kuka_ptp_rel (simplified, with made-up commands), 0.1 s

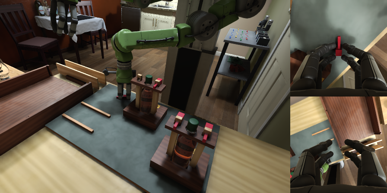R joints 18 -28 96 53 51 -137 143, 496 -331 1134, 24 -8 -97, -33 -94 -1, 31, tips 18 -23 146, 18 23 146, -18 24 146, -18 -23 146. L joints -50 4 44 37 148 102 -131, 376 -156 851, 0 0 -100, -86 -51 0, 15, tips 18 17 146, 18 -14 147, -18 -15 147, -18 15 147. Torso joints 836. Base. Camera 853 196 1281, -72 -37 -59, -49 87 6

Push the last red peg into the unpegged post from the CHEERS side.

L: PTP_REL {A1 -0.01, A2 -0.09, A3 0.02, A4 0.06, A5 0.01, A6 -0.02, A7 0.01}
L: GRIP(7.4)
L: SET_thumb({thumb_x 0.0, thumb_y -1.2, thumb_z 0.5})
L: SET_index({index_x 0.0, index_y 1.5, index_z 0.1})
L: SET_middle({middle_x 0.0, middle_y 1.3, middle_z 0.0})
L: SET_ring({ring_x 0.0, ring_y -1.4, ring_z 0.0})
